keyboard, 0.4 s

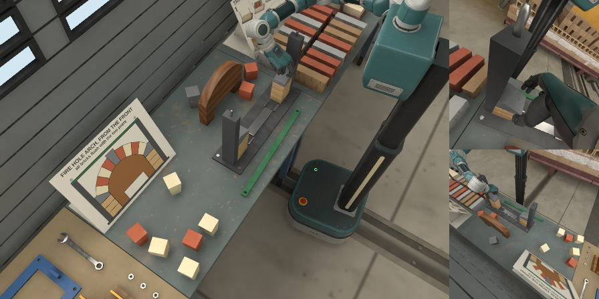R 242 1172 1087, 11 98 15, 80 0 -59, 61, tips 15 8 125, 24 85 126, 6 83 126, -10 40 66, -22 39 60. Base. Camera 1369, 0 86 51, 100 -1 0

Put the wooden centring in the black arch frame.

> a14 r30 w23 k1 e16 j2 x20 thumb 0 8 -1 index -1 -4 0 middle 0 -4 -1
